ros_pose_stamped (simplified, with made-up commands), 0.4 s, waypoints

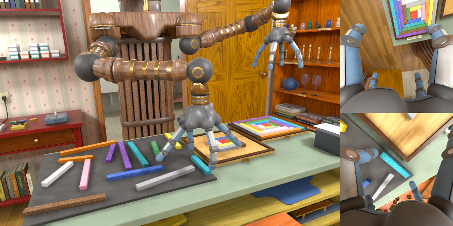R 782 -24 53, 0 0 -100, 100 1 0, 134, tips 0 -77 179, 146 0 158, 0 77 179, -146 0 158. L 465 553 297, 0 0 -100, 57 -82 0, 195, tips 0 110 179, 110 0 179, 0 -110 179, -110 0 179. Camera 1461 -349 418, -91 30 -27, 32 95 -4
right_pose: {position: {x: 0.7822, y: -0.0241, z: 0.0534}, orientation: {x: -0.705, y: -0.709, z: 0.000, w: 0.001}}
right_gripper: {position: 0.1335}
right_thumb: {thumb_x: 0.0000, thumb_y: -0.0766, thumb_z: 0.1791}
right_index: {index_x: 0.1457, index_y: 0.0000, index_z: 0.1577}
right_middle: {middle_x: 0.0000, middle_y: 0.0765, middle_z: 0.1790}
right_ring: {ring_x: -0.1461, ring_y: 0.0000, ring_z: 0.1575}
left_pose: {position: {x: 0.4649, y: 0.5531, z: 0.2973}, orientation: {x: 0.954, y: 0.299, z: 0.000, w: 0.001}}
left_gripper: {position: 0.1954}
left_thumb: {thumb_x: 0.0000, thumb_y: 0.1097, thumb_z: 0.1788}
left_index: {index_x: 0.1098, index_y: 0.0000, index_z: 0.1788}
left_middle: {middle_x: 0.0000, middle_y: -0.1097, middle_z: 0.1789}
left_ring: {ring_x: -0.1098, ring_y: 0.0000, ring_z: 0.1788}

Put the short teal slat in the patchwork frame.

right_pose: {position: {x: 0.7822, y: -0.0243, z: 0.0280}, orientation: {x: -0.705, y: -0.709, z: 0.000, w: 0.001}}
right_gripper: {position: 0.1338}
right_thumb: {thumb_x: 0.0000, thumb_y: -0.0768, thumb_z: 0.1791}
right_index: {index_x: 0.1465, index_y: 0.0000, index_z: 0.1575}
right_middle: {middle_x: 0.0000, middle_y: 0.0769, middle_z: 0.1790}
right_ring: {ring_x: -0.1458, ring_y: 0.0000, ring_z: 0.1576}
left_pose: {position: {x: 0.4651, y: 0.5531, z: 0.2973}, orientation: {x: 0.954, y: 0.299, z: -0.001, w: 0.001}}
